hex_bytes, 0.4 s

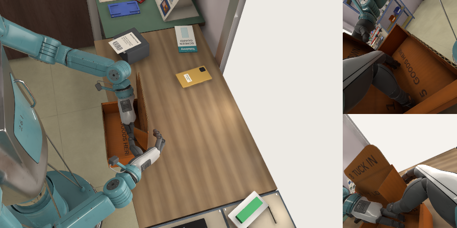R -28 958 518, -19 25 95, 98 0 19, 63, tips 15 7 124, 21 84 125, 4 85 125. L -83 1069 613, 15 99 1, -25 2 97, 96, tips 11 11 123, 21 -100 126, 4 -101 125. Base. Camera 1883, 5 84 53, 100 -6 0

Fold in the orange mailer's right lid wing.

800800800800800800A5281C8D57FF8107DA80E7F97BF82280080080080080080006B800800800800800800800800800800800800
